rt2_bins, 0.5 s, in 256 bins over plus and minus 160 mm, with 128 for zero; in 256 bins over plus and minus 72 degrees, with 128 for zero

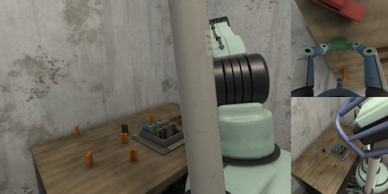R 351 -530 50, 0 1 -100, 67 74 1, 99, tips 0 -30 146, 26 16 147, -97 56 127. Base. Camera -226 421 397, 77 -59 -24, -62 -78 -6

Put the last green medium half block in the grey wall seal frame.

0 128 128 128 128 128 128 106 128 131 127 125 123 127 128 128 128 128 128 128
